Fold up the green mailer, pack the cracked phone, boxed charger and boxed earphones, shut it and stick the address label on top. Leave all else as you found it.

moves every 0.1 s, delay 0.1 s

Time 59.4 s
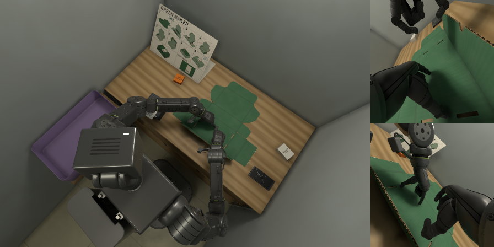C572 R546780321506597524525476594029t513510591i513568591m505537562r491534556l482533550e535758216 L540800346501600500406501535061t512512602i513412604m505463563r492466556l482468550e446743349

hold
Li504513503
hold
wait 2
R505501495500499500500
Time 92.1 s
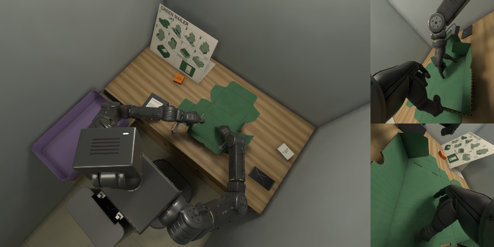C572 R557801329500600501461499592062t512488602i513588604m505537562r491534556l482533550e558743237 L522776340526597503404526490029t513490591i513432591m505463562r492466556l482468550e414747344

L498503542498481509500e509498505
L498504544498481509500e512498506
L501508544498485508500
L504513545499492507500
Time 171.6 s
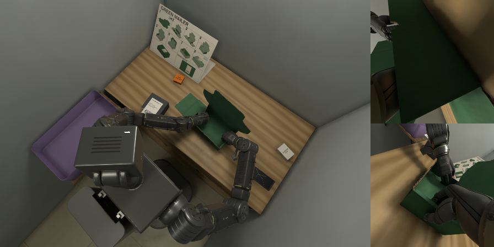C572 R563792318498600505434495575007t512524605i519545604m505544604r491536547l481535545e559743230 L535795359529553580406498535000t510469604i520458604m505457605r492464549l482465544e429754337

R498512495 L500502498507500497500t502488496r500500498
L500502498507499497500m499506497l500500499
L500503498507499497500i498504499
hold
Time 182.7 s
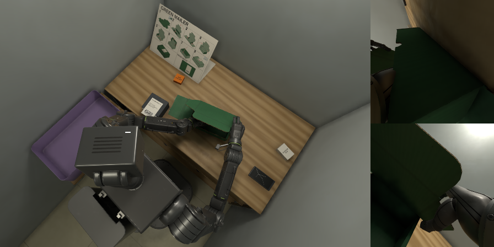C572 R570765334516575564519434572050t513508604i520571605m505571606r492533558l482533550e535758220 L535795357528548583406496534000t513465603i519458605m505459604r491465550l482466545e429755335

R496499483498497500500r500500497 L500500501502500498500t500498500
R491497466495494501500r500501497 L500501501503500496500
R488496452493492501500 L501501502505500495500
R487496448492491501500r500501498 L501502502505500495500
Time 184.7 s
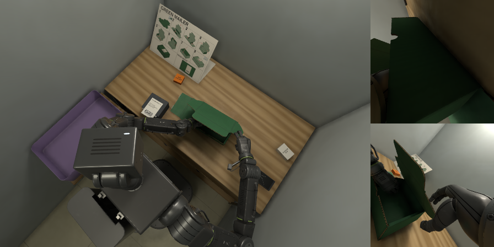C572 R574758311497589546493454589049t513508604i520567605m505572606r492534556l482533550e561734199 L535795358527547584405498532000t513466604i520457605m506458605r491465551l482466546e429756333

R549499506487489498500i500502500m500499499 L500493499487484501500t499513500i502486500m500484500l500501503
R547505511488490498500i500503500 L499491497485484502500t500502500i500496500m500496500l500501503
R541516521489491498500i500503500 L499492496483485502500t500503500i499496500m500497500r500500502
R533521528490493498500i500502500 L500494497481487502500t500507500i499493500m500493500
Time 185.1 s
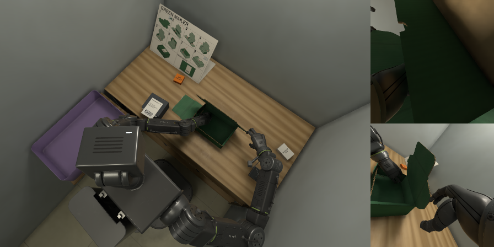C572 R591760314493594532481467593049t513508604i520569605m505571605r492534556l482533550e568731213 L535793357511562578401500514015t513474604i521447606m506447605r491465554l482467550e433757330

R523520527491494498500 L501495497480489501500t500514500i499486500m500486500
R514514519 L502496497479490500500t500516500i500485500m500485500r500501501
R506508510497498498500 L502497496478490499500t500511500
R501503503499500498500 L502497496478490499500
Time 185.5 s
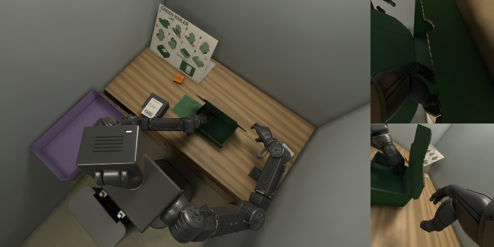C572 R598766322493597524475475594050t513508604i520570605m505571605r492534556l482533550e570730227 L536792356502579561400501501046t513490605i520431606m506431605r491466555l482468550e437757330

L502497496478491499500
L503499497478491499500
R499500500 L503501498478491499500
L502505498477492498500
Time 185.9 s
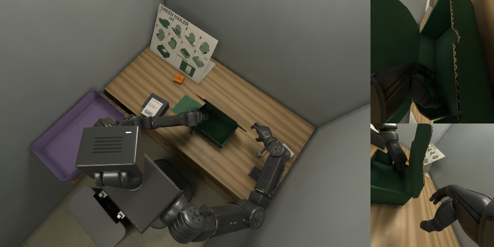C572 R598766322494597524475475594050t513508604i520570605m505571605r492534556l482533550e570730227 L537793354497592538401501490050t513492605i520429606m506430605r491466556l482468550e440757330

L502509499477492497500
L501513500478492497500
L501515500480493497500
L500515500484494497500
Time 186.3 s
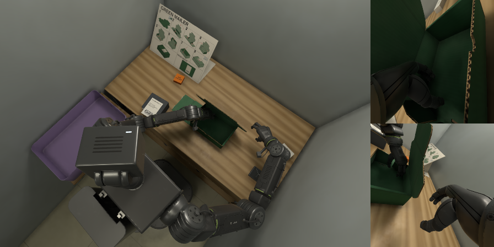C572 R598767322494597524475475594050t513508604i520570605m505571605r492534556l482533550e570730227 L537797353497599512402500480050t513492605i520429606m506430605r491466556l482468550e442756330

L500514500
L499514500
L499514499
L498516499
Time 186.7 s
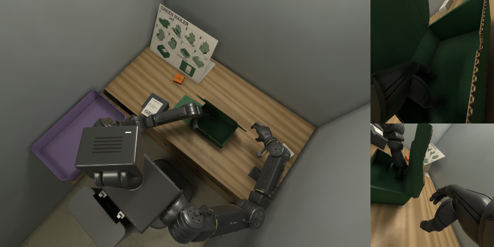C572 R597766322494597524475475594050t513508604i520570605m505571605r492534556l482533550e569730227 L538799353500600504403501477049t512492604i520431605m506430605r491466556l482468550e443756329

hold
hold
L497516500i501497500
hold
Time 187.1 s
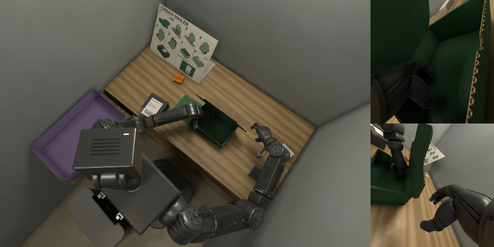C572 R597766321494597524475475594050t513508604i520570605m505571605r492534556l482533550e569730228 L538800353500600504403501477050t512493604i519431605m506430605r491466556l482468550e443756329

Lt502498500i501496500
Lt502498501i501496501
Li501495501
R501500502 Lt502497501
R501501503 Lm499500501
R501501503 Lt503497501i501494501
hold
Li502494501
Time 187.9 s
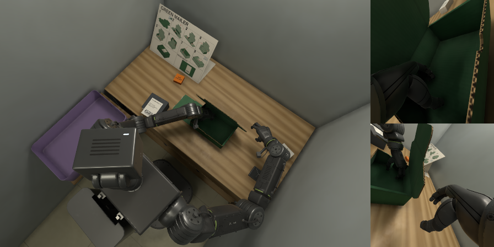C572 R597766322494597524475475594050t513508604i520570605m505571605r492534556l482533550e569730228 L538799353500600504403501477050t512492605i519431606m505429606r491466556l482468550e443756329

Li502493500
hold
R501501501
R499502496502503501500 Lt503497501i502493500m500500499
R497502490505507501500
R495503486507510501500 Li502492500
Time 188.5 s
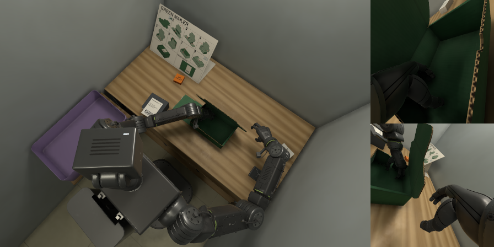C572 R597767320494596526478473594050t513508604i520570605m505571605r492534556l482533550e569731225 L538799353500600504403501477049t513492605i520431605m505429605r491466556l482468550e444756330

R494503485508511502500 Lt503497500
R490503493506508502500
R487502503 Li501492500m500500501
R484502510 Li501492500
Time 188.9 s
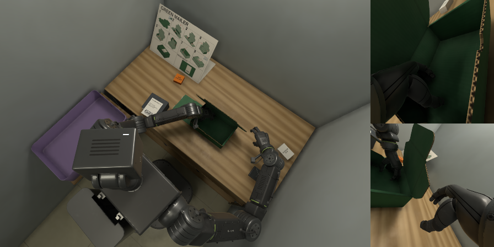C572 R594767317496594534488466593050t513508604i520570605m505571605r492534556l482533550e566734217 L538799353500600504403501477049t513492605i520430605m505429605r491466556l482468550e443756330

R483502512 Li501492500
R485504506501501500500
R486507497502501500500
R485511488504502500500 Li501491500
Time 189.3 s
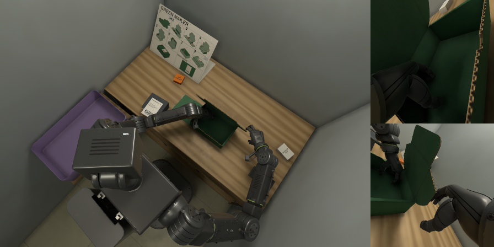C572 R588768319497594535489465593050t513508604i520570605m505571605r492534556l482533550e565736215 L538799353500600504403501477049t513492604i520430605m505429605r491466556l482468550e443756330

R482514483505502501500
R478516483506503501500
R475517486507503501500 Lm501500500
R472516492508505501500
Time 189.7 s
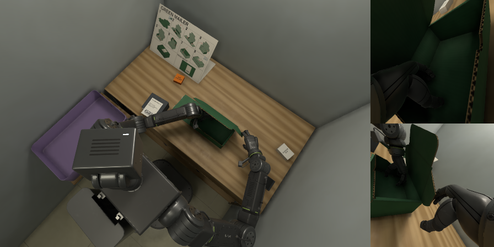C572 R581772313498591542493458590050t513508604i519571605m505571605r492534556l482533550e560739206 L538799353500600504403501477049t512492604i520430605m505429605r491466556l482468550e443756330

R470514498509506501500i502499500
R469512503509505501500i503497500 Li501490500
R471510506508504501500i505495501
R478509507505502501500i506492501 Lt506495501i500487500
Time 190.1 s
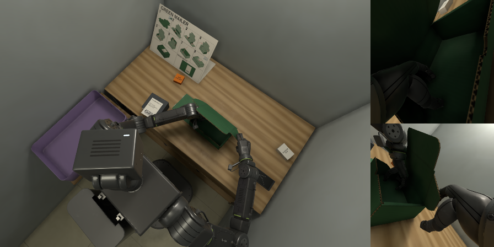C572 R574774313501585553501447585053t513508604i514577604m505572605r492534556l482533550e553743201 L538799352500600504402501478050t509494604i521433605m506430605r491466556l482468550e443756330

Ri507490501e495505499 Lt508495501
R491507504499499500500i507488501 Li499485500m499499500
Ri508487501 Lt510493500i499484499
Ri508486501 Lt511493500
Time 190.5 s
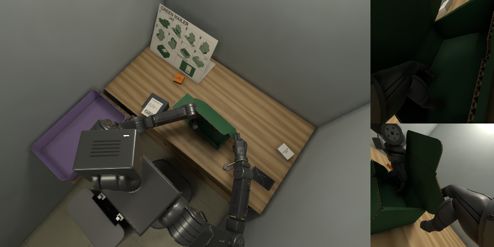C572 R572775313502583556504444583054t513508604i514577604m505572605r492534556l482533550e552744200 L538799352500600504402501478051t509495604i521433605m505429605r491466556l482468550e443757330

Ri508485501 Lt511492500i498483499
R494507504i508484500 Lt512492500i498483499
Ri508483500 Lt513491500i498484499
R496505504496497500500i508483500 Lm500501500
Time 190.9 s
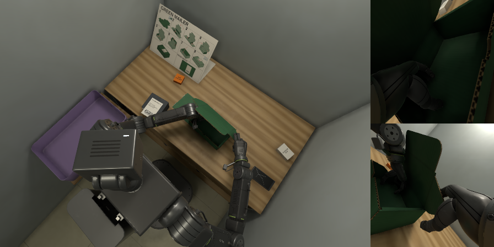C572 R572774313502583556504444583052t513508604i516575605m505571605r492534556l482533550e552744200 L538800352500600504402501478053t509494604i520429605m505429605r491466556l482468550e443757330

R501500504494498500500i508482500 Lt514490500i499486499
R508493504492500500500 Lt510491500i500494499
R516486503490502500500i504485499 Lt505483499i501513501m499505500r500500499l501500499
R522482497491503499500i502487499 Lt504469496i500523501m499511499r500500497l501500498
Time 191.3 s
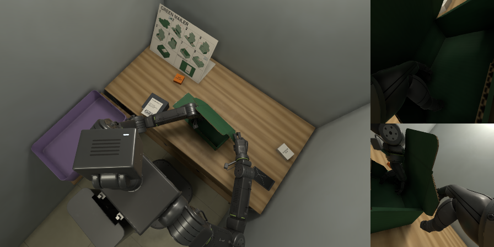C572 R574772314502586550505450586047t513508604i524564605m505571605r492534556l482533550e553744201 L538800353499600504402500478060t510496604i519417604m506430604r491466555l482468550e444756330

R526481486493503499500i501493499 Lt506455488i499530499m499518496
R523484476497503499500i500499500 Lt505457490i499528499m499514497l501500498
R511489469501505500500i500503500 Lt504472493m500505499r500500498l501500498
R493494468507507499500i499505500 Lt498529507i501505501m500485505r500500502l500500502
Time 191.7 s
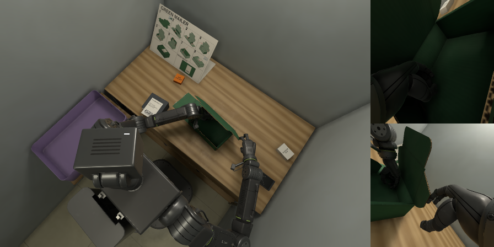C572 R581767306505589546509454588044t513508604i525559605m505571605r492534556l482533550e556739196 L539800353502600504403503477006t515457596i518428604m505447601r491466553l483467547e443757329

R472497472512510498500i497509500 Lt498535509i502502501m500483504r500500502
R459499485514511497500i497509500 Li502502501
R456501505513511497500i497507500 Lt499524503i502504501m500492501r500500501
R459502523510510498500i497504500 Lt499526502i502505501m500494501r500500501
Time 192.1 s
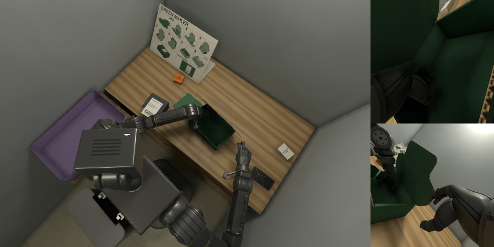C572 R570765300513581557517441579049t513508604i522569605m505571605r492534556l482533550e539746187 L539800353502600504403503477032t514474602i519426605m505432605r491466555l482468550e443757329

R461503536508509498500 Lt499529502i502506501m500495501
R467503542507508498500 Lt499531501i502507501m500495501
R478503543506506498500 Lt499532500
R493503541504504499500 Lt499533499m500495500
